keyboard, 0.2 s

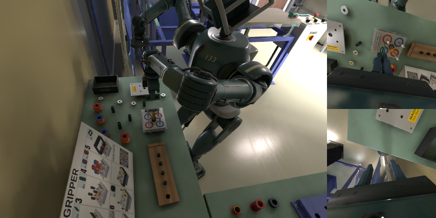R -121 572 995, 0 100 0, -75 0 -66, 50. L -28 552 590, 0 100 1, 19 1 -98, 4. Base. Camera 728, 3 73 68, 100 -4 0

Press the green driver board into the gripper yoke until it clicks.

L> a1 f32 w14 x4
